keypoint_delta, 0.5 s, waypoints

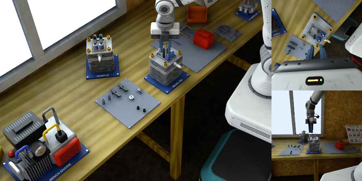R 58 1048 1174, 0 100 0, 100 0 -8, 19. Base. Camera 1247, -4 74 67, 100 6 0

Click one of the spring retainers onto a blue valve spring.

R378604427505501478495501524 B500500500
